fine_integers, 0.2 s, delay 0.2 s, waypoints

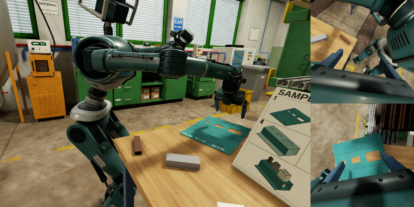R 638 -119 94, 26 33 -91, 77 -64 -1, 110. L 293 -93 283, -57 -45 -69, -69 72 10, 110. Base. Camera 307 -878 371, -3 95 -32, 100 5 4
63838,-11947,9389,-26260,-12175,-5634,11000,29299,-9277,28280,9220,-21628,2651,11000,0,0,0

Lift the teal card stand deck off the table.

63877,-12003,9377,-26260,-12176,-5634,11000,31447,-12173,34280,13012,-11455,143,11000,-14,-10,-1
